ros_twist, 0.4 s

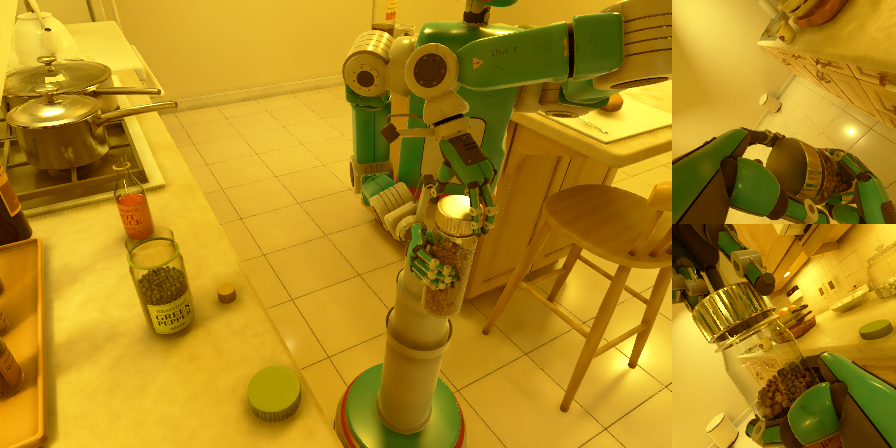R 314 37 87, 35 94 -3, 94 -35 6, 40, tips 11 2 82, 14 54 82, 4 50 85, -8 52 81, -18 56 72. L 310 21 163, 0 0 -100, -64 -76 0, 63, tips 10 8 81, 16 -69 82, 4 -70 83, -7 -27 44, -15 -25 40. Camera 777 2 463, -78 -22 -59, -29 96 2

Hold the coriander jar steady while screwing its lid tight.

right_twist: {linear: {x: 0.000, y: 0.000, z: 0.000}, angular: {x: 0.00, y: 0.00, z: 0.00}}
right_gripper: {position: 0.026}
right_thumb: {thumb_x: 0.000, thumb_y: 0.000, thumb_z: 0.000}
right_index: {index_x: 0.000, index_y: 0.000, index_z: 0.000}
right_middle: {middle_x: 0.000, middle_y: 0.000, middle_z: 0.000}
right_ring: {ring_x: 0.000, ring_y: 0.000, ring_z: 0.000}
right_little: {little_x: 0.002, little_y: 0.004, little_z: 0.000}
left_twist: {linear: {x: 0.001, y: 0.001, z: 0.000}, angular: {x: 0.00, y: 0.00, z: 0.00}}
left_gripper: {position: 0.049}
left_thumb: {thumb_x: 0.000, thumb_y: -0.017, thumb_z: 0.001}
left_index: {index_x: 0.000, index_y: 0.018, index_z: 0.001}
left_middle: {middle_x: 0.000, middle_y: 0.017, middle_z: 0.000}
left_ring: {ring_x: 0.000, ring_y: 0.000, ring_z: 0.000}
left_little: {little_x: 0.000, little_y: 0.000, little_z: 0.000}
